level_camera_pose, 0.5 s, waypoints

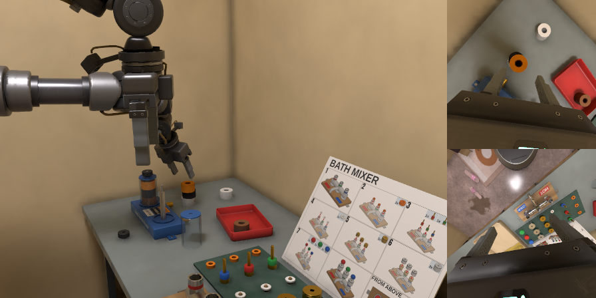R -126 196 717, 0 100 0, -3 0 100, 110. L -146 489 1454, 26 89 37, 81 0 -58, 62. Base. Camera 623, -1 27 96, 100 2 0
R469549429500600500497500600110 L464622614526589537581500442062 B500500500

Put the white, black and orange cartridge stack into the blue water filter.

L467624623514589543595500468062
